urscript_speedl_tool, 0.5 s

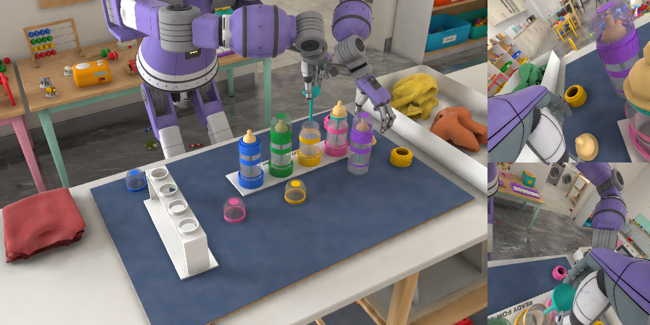R 155 600 1150, 0 100 0, 38 0 92, 39, tips 14 19 124, 24 73 125, 6 73 125, -11 43 56. L 346 765 1243, -1 100 0, -74 -1 68, 71, tips 15 -4 124, 24 -90 126, 6 -89 125, -10 -40 66. Base. Camera 841, -2 58 81, 100 4 0

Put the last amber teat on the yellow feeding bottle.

speedl(in_tool([-0.002, 0.002, 0.122, 0.00, 0.00, 0.00]), a=5) # right
rq_move(190) # right
set_thumb([0.000, 0.000, 0.000]) # right
set_index([0.000, 0.000, 0.000]) # right
set_middle([0.000, 0.000, 0.000]) # right
set_ring([0.000, 0.000, 0.000]) # right
speedl(in_tool([-0.001, 0.000, 0.075, 0.01, -0.02, -0.02]), a=5) # left
rq_move(137) # left
set_thumb([0.000, -0.028, 0.000]) # left
set_index([0.000, 0.028, 0.000]) # left
set_middle([0.000, 0.031, 0.000]) # left
set_ring([0.000, 0.000, 0.000]) # left
set_base([0.000, 0.000, 0.000])
